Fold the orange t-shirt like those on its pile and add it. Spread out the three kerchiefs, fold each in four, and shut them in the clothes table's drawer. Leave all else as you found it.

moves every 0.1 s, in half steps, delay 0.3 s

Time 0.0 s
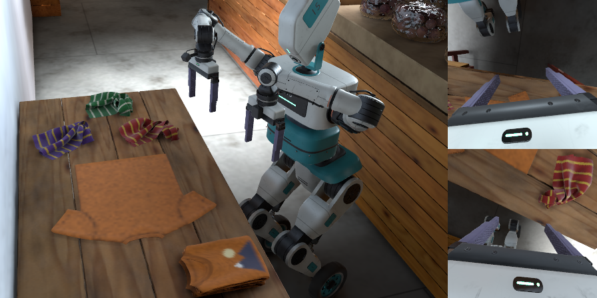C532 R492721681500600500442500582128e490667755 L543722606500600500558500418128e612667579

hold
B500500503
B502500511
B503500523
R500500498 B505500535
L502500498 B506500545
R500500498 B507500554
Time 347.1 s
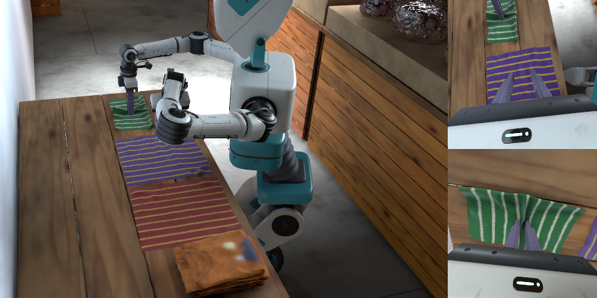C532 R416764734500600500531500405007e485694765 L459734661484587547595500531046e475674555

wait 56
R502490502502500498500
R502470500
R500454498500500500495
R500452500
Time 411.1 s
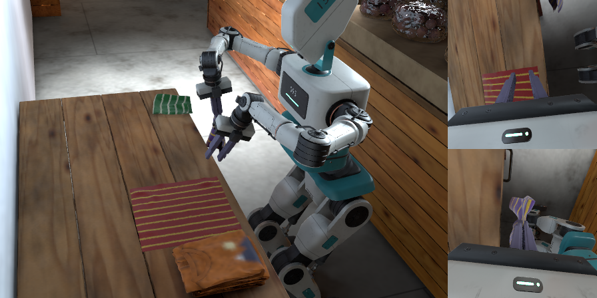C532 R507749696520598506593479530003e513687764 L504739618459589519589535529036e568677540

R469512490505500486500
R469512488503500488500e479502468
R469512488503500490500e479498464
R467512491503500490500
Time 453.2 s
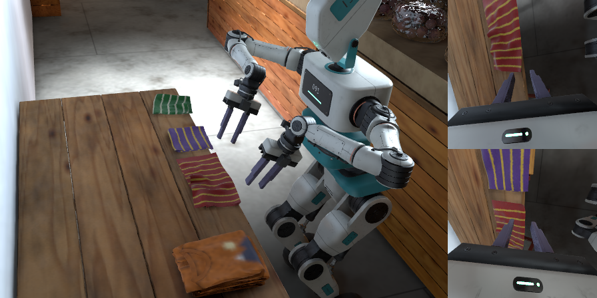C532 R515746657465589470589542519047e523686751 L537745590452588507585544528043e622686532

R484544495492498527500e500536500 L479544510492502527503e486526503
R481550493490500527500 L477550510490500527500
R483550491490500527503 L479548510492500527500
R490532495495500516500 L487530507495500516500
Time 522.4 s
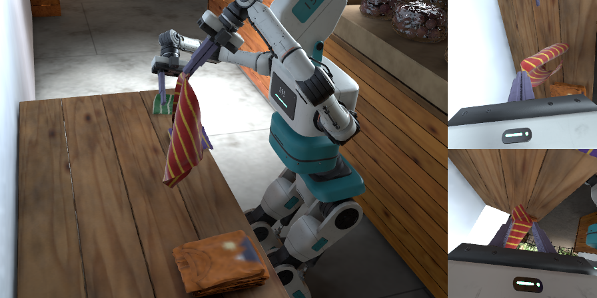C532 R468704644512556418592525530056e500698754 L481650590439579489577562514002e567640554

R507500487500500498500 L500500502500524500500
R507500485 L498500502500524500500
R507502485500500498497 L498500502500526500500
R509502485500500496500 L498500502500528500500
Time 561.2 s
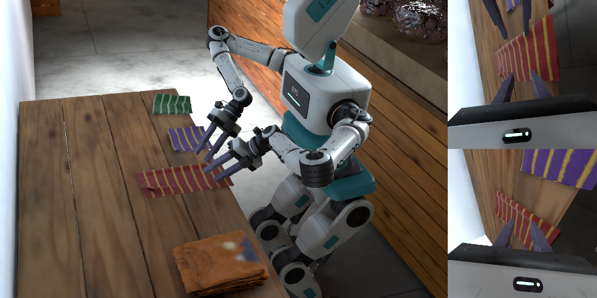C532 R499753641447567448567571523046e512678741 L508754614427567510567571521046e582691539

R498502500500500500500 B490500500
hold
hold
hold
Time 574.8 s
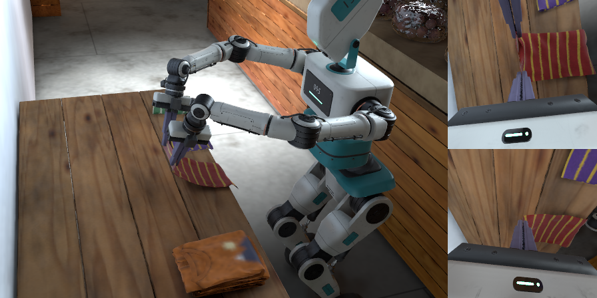C532 R463737629487591461592525530002e522677711 L471736603467591524592526530003e567682570

hold
hold
hold
hold
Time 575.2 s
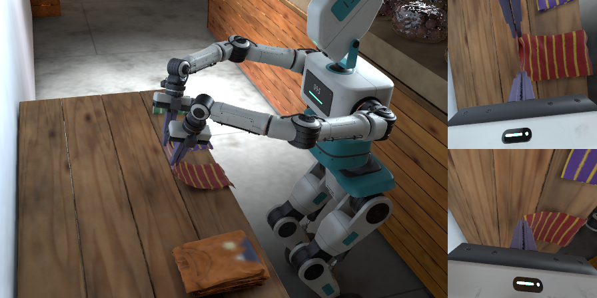C532 R463737629487591461592525530002e522677711 L471736603467591524592526530003e567682570

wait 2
L500498498498500500500
R498500500 L498500498
R492500497500500502500 L492500497
R488500495 L488502495500500502500
R486500495500500502500 L488500495498500504500
R490498495 L490500495
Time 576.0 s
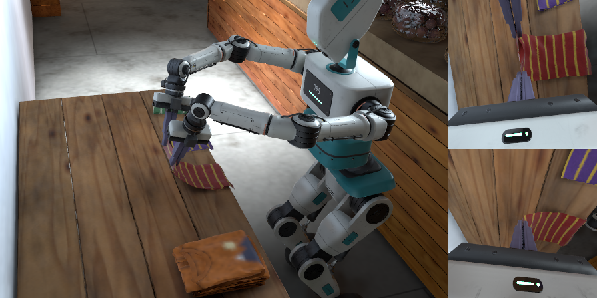C532 R462736629487591461592526530002e522677710 L471736602467591523592526530003e566682571

R494498496500500502500
hold
R500500500
hold
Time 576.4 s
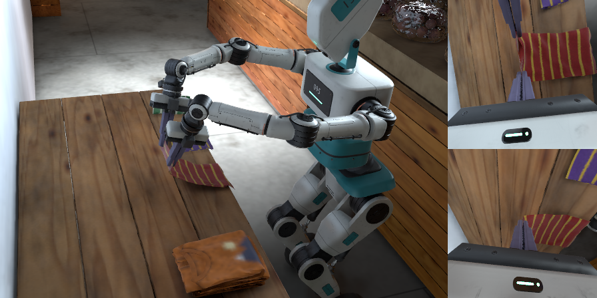C532 R460736628486591461592527530002e522678707 L469736601465591522591528530003e566682572

hold
R516500505498500504500 L516500505498500504500e514492473
R533500509497500508500 L533500509498500506500e534484449
R541498511497500508500e501468566 L541500511499500508500e538488447
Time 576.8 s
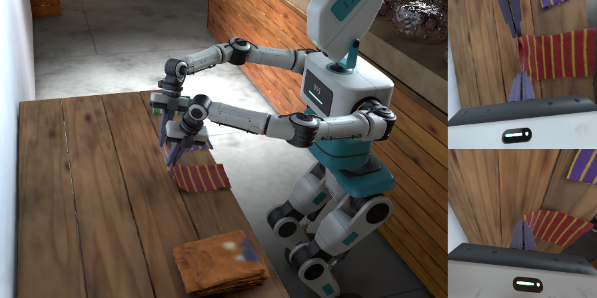C532 R460736628486591461591527530002e522678707 L469736601465591522591528530003e566682572

R541500511496500506500 L541502511498500506500
R541504511496500506500 L539504511498500506500
R539504511497500508500 L539504511499500508500
R539504511497500508500 L539504511499502508500
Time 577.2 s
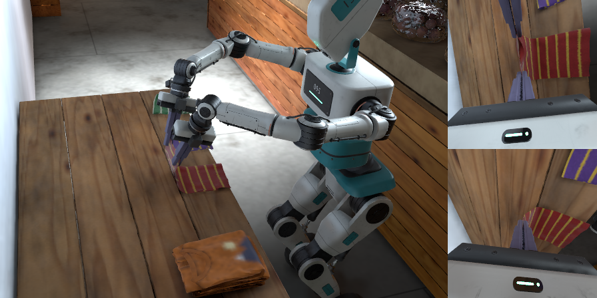C532 R465736630481590460590532530002e522673718 L474736603461590521590532530003e571680564

R539506509497500510500 L539506509499502508500
R537510509497500510500 L539510511497500510500
R537512509497500510500 L539512511497500512500
R537514509497498510500 L537516509497500510500
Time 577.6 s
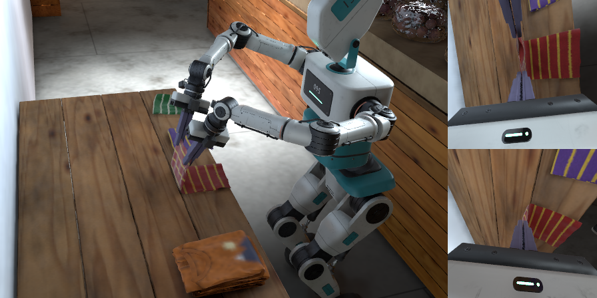C532 R475737632474587457587540528002e524667730 L484737606455587519587539529003e580679554

R537518511497498510500 L535518509497500510500
R535518511497500510500 L535518509495500510500
R533518509497500510500e509484509 L533518509495500510500
R531518508497500510500 L531518510497500510500
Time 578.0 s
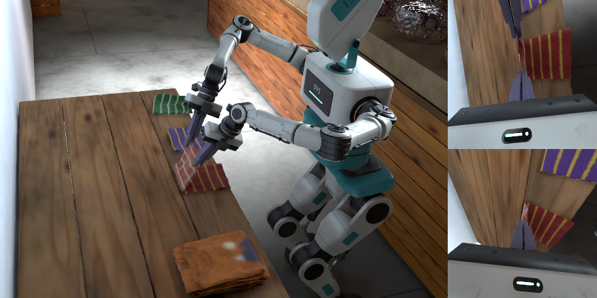C532 R483740634467583455583548527002e526664735 L492740608447583517584547528003e586679548

R529520508497500510500 L529520508497500510500e515508487
R527522510497500510500 L527522508497500510500e513508489
R525524510497500510500 L527522510497500510500e509514491
R525524508497500510500 L525522510497500510500e509520489
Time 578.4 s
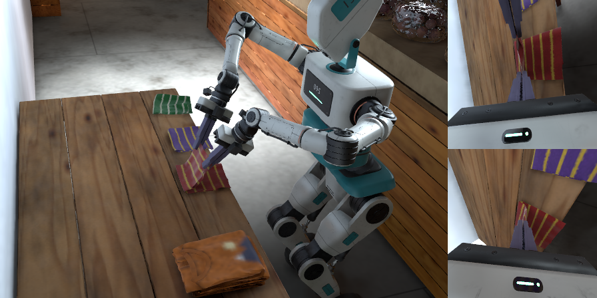C532 R491744636461579452579555526002e527662738 L499744610440579514579555526003e590681545

R523522506497500510500 L523522506497500510500e507520491
R521520506497500510500 L523522506497500508500e506518494
R521520506499500510500 L521520506497500508500e504518496
R519520507499500508500 L519520507499500508500
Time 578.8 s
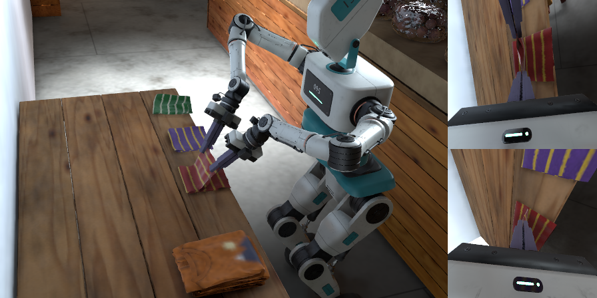C532 R496749638456575450575561525002e526666740 L504748612435575513575561525003e592683544

R516518505498500506500 L516520505498500506500
R516520505498500504500 L516520505498500504500
R516520505498500504500 L517518507498500504500
R514518505498500506500 L514518505498500506500
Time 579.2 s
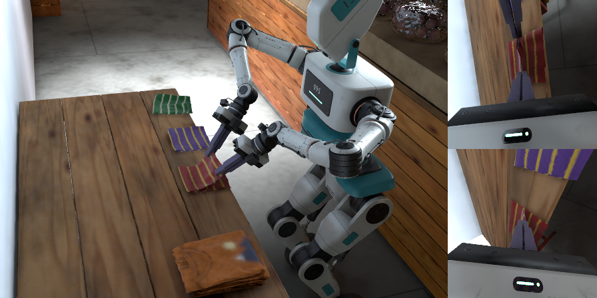C532 R500753640450570449570567523002e524673741 L509753613430570511570567524003e593689542

R512514505498500506500 L512516503498500506500
R508510503 L506508502
L502502502
hold
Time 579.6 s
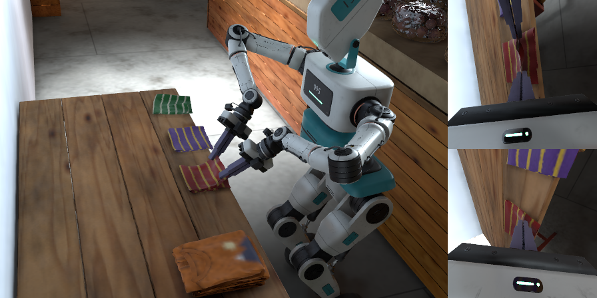C532 R504757641447567448568570522002e523678741 L512757615427567510568570523003e593693542

L500500500
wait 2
R500504496 L500502496498500500500
R497510492500502500500e495502488 L499504492
R498512494e495504490 L500506494
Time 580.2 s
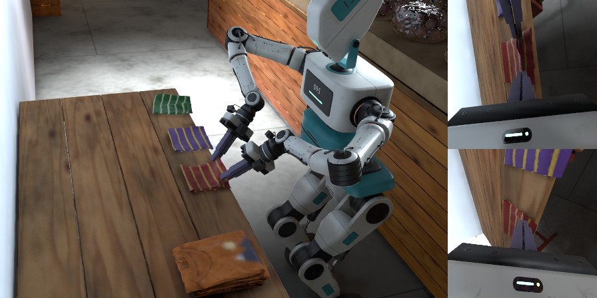C532 R504758641447567448567571522002e522679741 L513758615426567510567571523003e593693542

R498510498e498506494 L500506498500502500500
R502506502e500504498 L502502502
R508502501 L506500502
R510500503 L510500503
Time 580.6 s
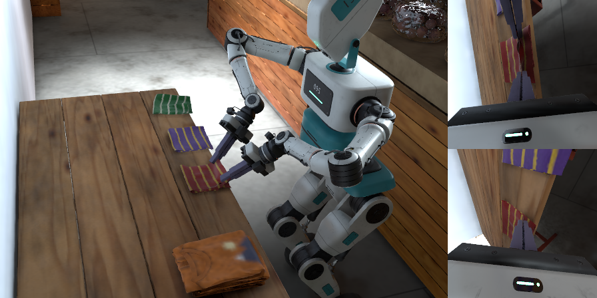C532 R504760640446567448567571522002e522680739 L513759614426567510567571522003e594694542

R510500503 L510500503
R508500503 L510500503
R508500503 L508500503
R506500502
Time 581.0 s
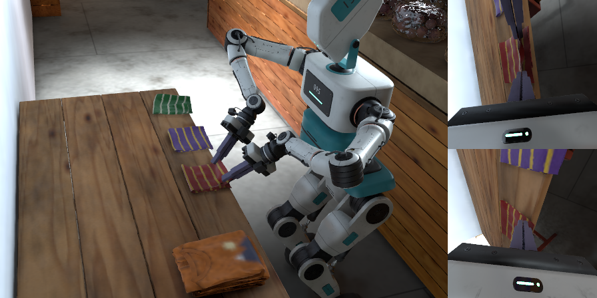C532 R506761641446567448567571522002e522680739 L515759614426567510567571522003e594694541

hold
hold
R496494498500498500510 L498496498500498500510
R494488498500498500520 L494492498500498500519
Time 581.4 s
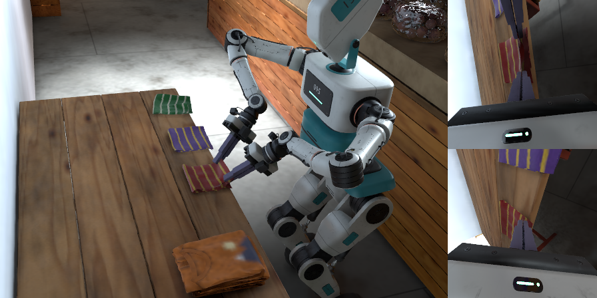C532 R507761641446567448567571522002e522681739 L516759615426567510567571522003e594694541

R492488499 L492490497
R492490497500500500518 L492490497500500500509
R496490498 L496492498
R502492500 L502496502
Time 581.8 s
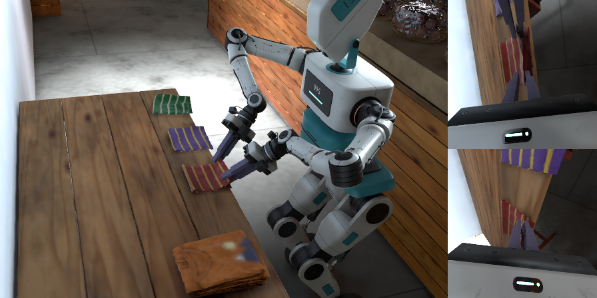C532 R506759641447567448567571522022e522679740 L515758614426567509567571522022e594694541

R510494503 L510498503e500494500
R517496507 L516500505e502494498
R521498508 L521500506
R523500508500500500504 L525500508500500500504
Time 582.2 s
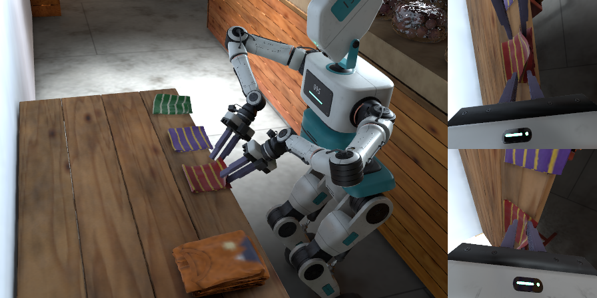C532 R506757641447567448567571522026e522678740 L515757614426567509567571522026e594693541

R523500508 L525498508
R525496510500500500508e500494504 L523498506502500500514
R522480530500498496500e513478539 L520498498508506501500
R520464551497494490510e533482588 L517498491512512503500
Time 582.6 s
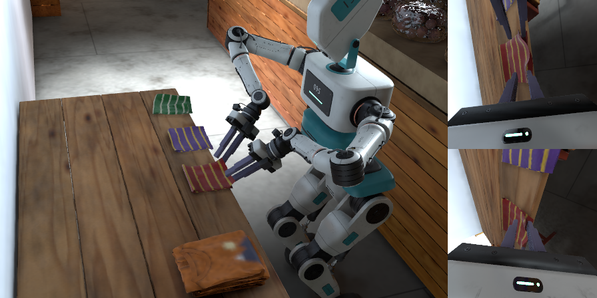C532 R511757643447567448567571522026e522678741 L520756616426567510567571522029e595693541

R508460556495492490500e545504617 L511498489508512503500
R492466551493492492500e553512610 L506500494504506502500
R488480531 L500500496
R497494508498498498500 L500500498
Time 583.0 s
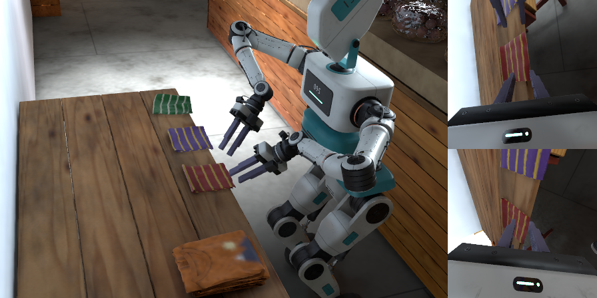C532 R515750652452568445570568523036e529677756 L524756615426565518567571522040e604694536

R500500498
hold
L500502500500500500506
L502510500502502500500
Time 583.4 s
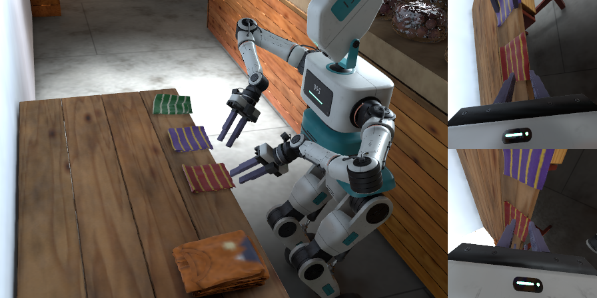C532 R514748656455568442571567523036e533677765 L524756614426564519567571522040e606694536

L504522498502502502510
L500528498
L496530498500500500506
L490528497
L486524495
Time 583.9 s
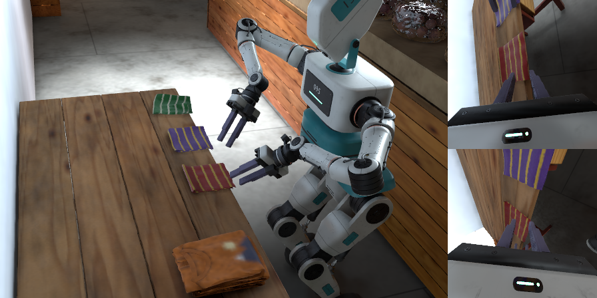C532 R513748656455568442571567523036e533677765 L524758614426564521567571522046e607696535

L479514494
L475506494e486492505
L475502492
L477500492500500500488
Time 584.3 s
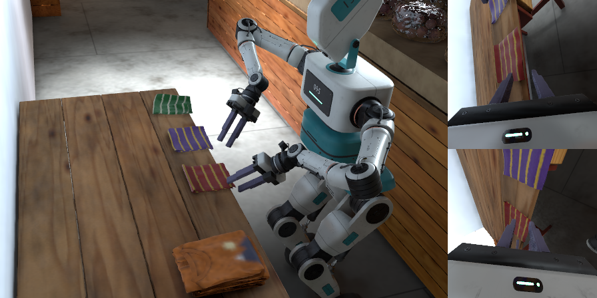C532 R513748656455568442571567523036e533677765 L522765613426564521567571522052e605699536

L488496495
L500494500500500500476
L506492504
L506490502500500500470
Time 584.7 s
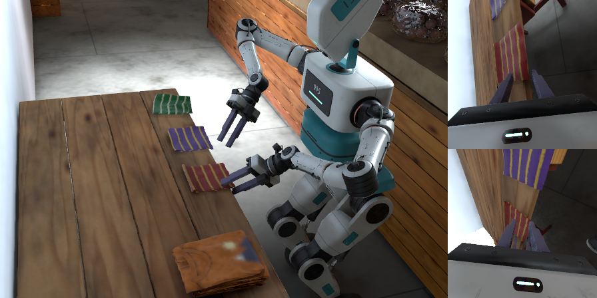C532 R513748656455568442571567523036e533677765 L517765612426564521567571522052e604698537

L502484500
L498484496498500502491
L498484498498500504493
L494486496
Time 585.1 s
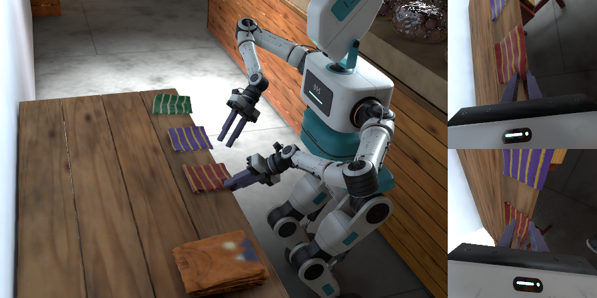C532 R514748656455568442571567523036e533677765 L519764613426564521568570522017e604697537

hold
L500498500500500500495
hold
hold
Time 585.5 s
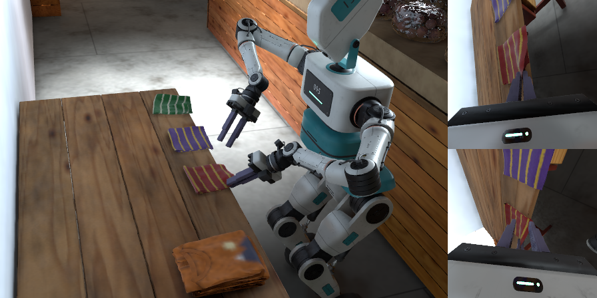C532 R513748656455568442571567523036e533677765 L519761612426564521567571522006e605696536

hold
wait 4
L498492500500498496500
L498482500499496492500
L496478500499496490500
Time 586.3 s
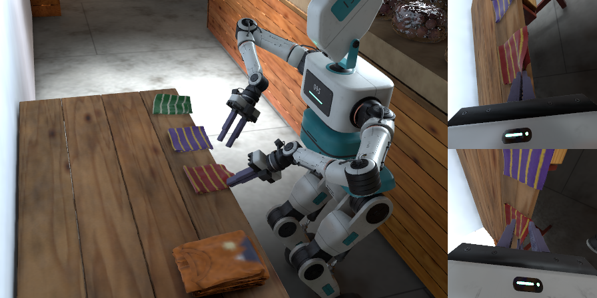C532 R513748656455568442571567523036e533677765 L519761612426564521567571522003e605696536

L496478500499496488500
L494480500499496488500
L494480502499496488500e481462512
L492480503499496486500
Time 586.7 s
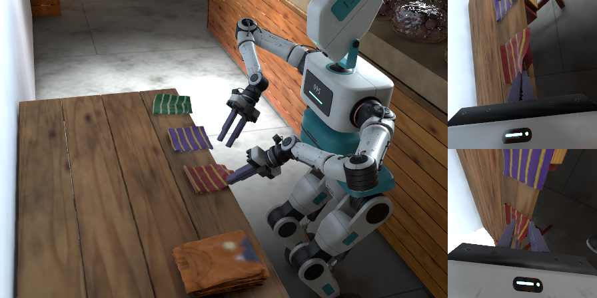C532 R513748656455568442571567523036e533677765 L518757612429568519571567524003e602690537

L492480503499496486500
L490482503499498486500
L488482501499496486500
L488484501499496486500
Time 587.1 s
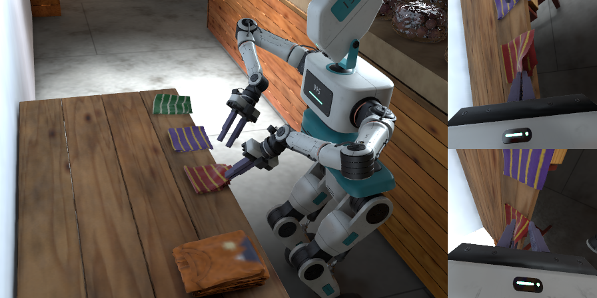C532 R513748656455568442571567523036e533677765 L517753613435574517575561525003e599684539

L488486503499496486500
L486486503497496486500
L484488503497496484500
L482488501497496484500
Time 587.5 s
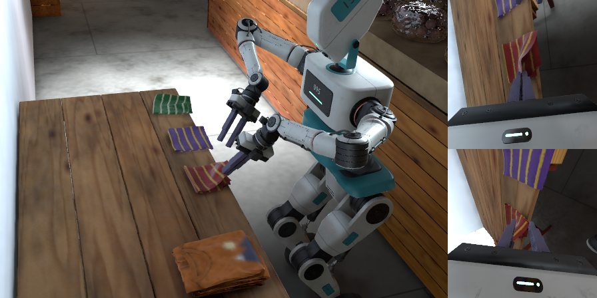C532 R513748656455568442571567523036e533677765 L514750613443581515581553527003e595679543

L484490503497496486500
L490494503
hold
hold
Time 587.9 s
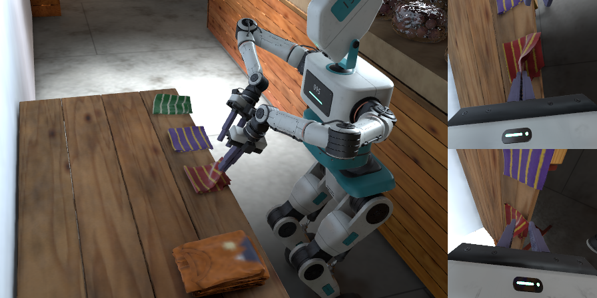C532 R513748656455568442571567523036e533677765 L511747614452587511586543528003e589674548

hold
hold
L504508498500502504500
L510514497503504510500e515506487
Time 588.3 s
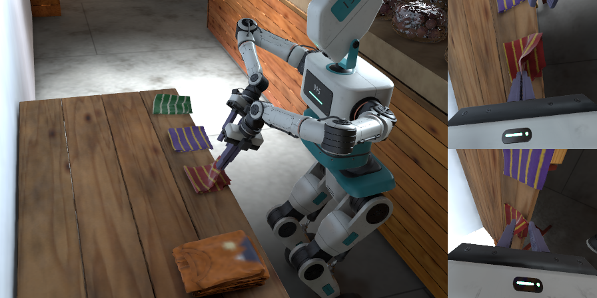C532 R514748656455568442571567523036e533677765 L510746614455588510586541529003e587673549

L512516497503504512500
L512516497503504512500
L512518497503502512500
L510516497503502512500
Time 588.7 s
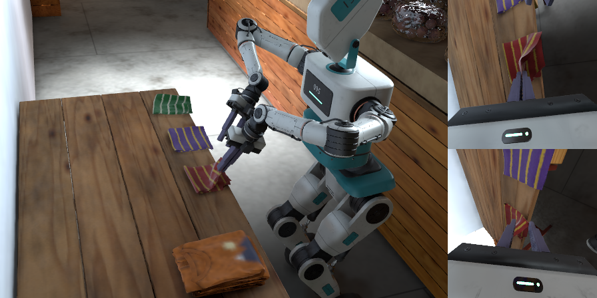C532 R513748656455568442571567523036e533677765 L511748613451586512585545528003e589674548

L510516497501504512500
L510516499501504512500
L510516499501504514500
L510516497501504514500
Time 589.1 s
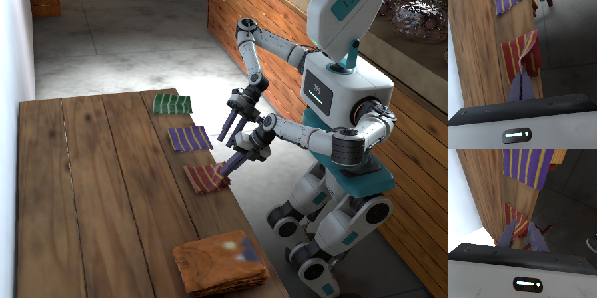C532 R514748656455568442571567523036e533677765 L514752613442580515581553526003e594679543

L510516497501504514500
L510516499501504514500
L510516499501504514500
L510516497501504514500
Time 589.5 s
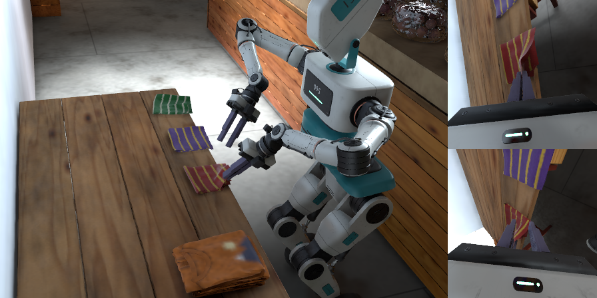C532 R514748656455568442571567523036e533677765 L516755613435574517575561524003e598685540

L508518497501504512500
L508516499501504510500e515522491
L506510500500502506500e512510497
Le504502498
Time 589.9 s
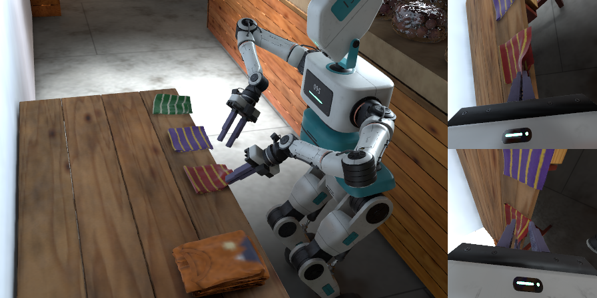C532 R514748656455568442571567523036e533677765 L518759612428567519569568522003e603692537

hold
hold
L496498500500500502510
L496498498500500502521
L496500498
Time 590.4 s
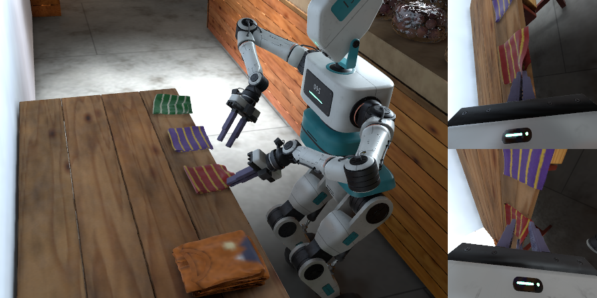C532 R513748656455568442571567523036e533677765 L519760612427565520568570522003e604693537

L498502498500500500529
L500504500
L502506500500500500506
L506506502
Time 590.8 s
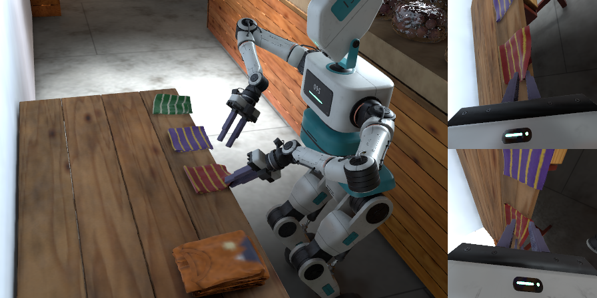C532 R514748656455568442571567523036e533677765 L518760612426564520567571522034e604694537

L510504503
L517502507
L521498508500500500504
L521490506
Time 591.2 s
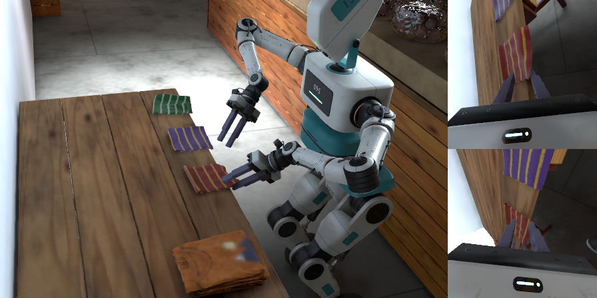C532 R513748656455568442571567523036e533677765 L519761612426564520567571522042e604695536

L516486505
L508490503
hold
hold
